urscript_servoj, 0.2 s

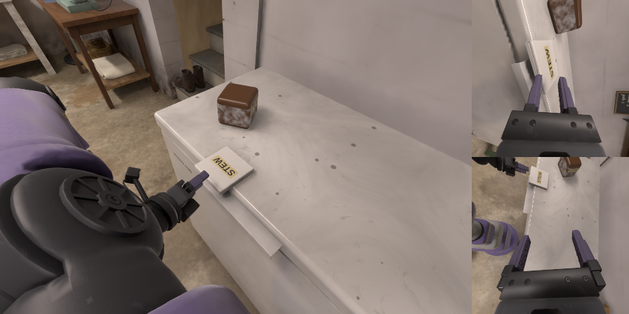R joints 81 41 -33 121 -74 87 -31, 304 -33 317, 15 74 -65, 89 19 42, 68. L joints 38 92 -119 132 -64 -86 25, 224 333 41, 92 30 -25, 35 -32 88, 26. Torso joints 360. Camera 94 62 432, 44 51 -73, 76 -65 0
servoj([1.4202, 0.7194, -0.5678, 2.1118, -1.2914, 1.5178, -0.5429]) # right
rq_move(0) # right
servoj([0.6719, 1.6032, -2.0697, 2.3045, -1.1213, -1.5031, 0.4448]) # left
rq_move(158) # left
set_torso([0.360])

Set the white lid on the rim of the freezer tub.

servoj([1.4197, 0.7198, -0.5676, 2.1127, -1.2917, 1.5173, -0.5427]) # right
servoj([0.5934, 1.4209, -2.1153, 2.1367, -1.2086, -1.7665, 0.7355]) # left
rq_move(169) # left
